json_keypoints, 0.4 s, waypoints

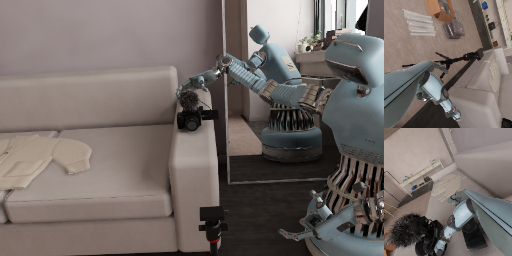R 279 -779 738, 73 54 -42, 51 -84 -19, 108, tips 16 14 121, 25 164 122, 7 164 122, -11 165 117, -28 163 96. L 608 8 624, -37 -93 -1, -67 26 70, 76, tips 17 -24 126, 26 -170 121, 6 -63 69, -9 -58 62, -21 -58 57. Camera 1366 388 1296, -61 -67 -43, -71 70 -6
{"right": {"points": [191.1, -844.0, 787.5, 245.8, -725.4, 749.6, 311.6, -832.5, 725.5], "thumb": [16.2, 14.0, 121.5], "index": [24.8, 164.3, 122.3], "middle": [6.6, 164.3, 122.2], "ring": [-11.5, 165.2, 116.9], "little": [-28.2, 163.0, 95.7]}, "left": {"points": [652.3, 119.6, 625.5, 576.2, 20.4, 658.0, 639.9, -4.2, 590.9], "thumb": [16.5, -24.3, 126.5], "index": [26.1, -170.2, 120.7], "middle": [5.9, -62.9, 69.0], "ring": [-9.0, -58.5, 62.4], "little": [-20.7, -57.7, 56.8]}}

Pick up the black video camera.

{"right": {"points": [277.5, -826.4, 733.5, 296.6, -697.0, 696.2, 389.2, -781.5, 670.3], "thumb": [16.3, 13.2, 121.5], "index": [24.8, 164.4, 122.2], "middle": [6.6, 164.5, 122.1], "ring": [-11.5, 164.5, 117.1], "little": [-28.2, 163.1, 95.8]}, "left": {"points": [755.5, 109.4, 623.1, 662.9, 50.0, 690.8, 701.7, -8.0, 625.5], "thumb": [16.3, -23.0, 126.0], "index": [26.2, -170.4, 120.6], "middle": [5.9, -62.4, 69.5], "ring": [-9.3, -58.3, 62.9], "little": [-20.0, -58.0, 56.6]}}
